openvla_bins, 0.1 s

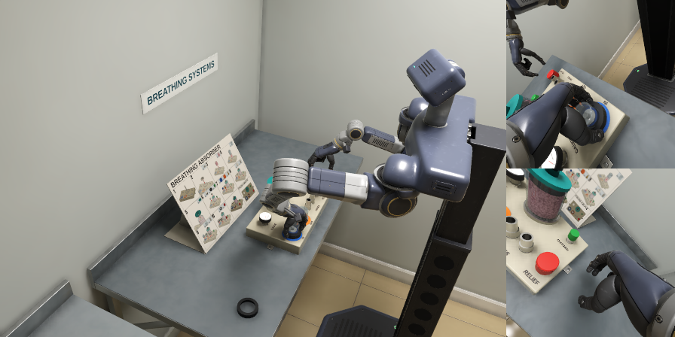R 296 8 1795, -3 83 55, -98 -14 15, 50, tips 15 14 124, 24 79 125, 7 80 125, -9 40 66, -21 39 59. L 152 232 1528, -3 83 56, -77 34 -54, 60, tips 16 -10 124, 21 -84 125, 3 -86 125, -13 -80 122, -27 -81 109. Base. Camera 1928, 3 -83 -56

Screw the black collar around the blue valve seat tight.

128 128 128 128 128 128 134 128 128 128 128 128 128 128 128 128 128 128 128 128 128 128 127 128 127 127 160 151 119 128 128 128 128 128 128 128 128 128 128 128 128 128 128 128 128 128 128
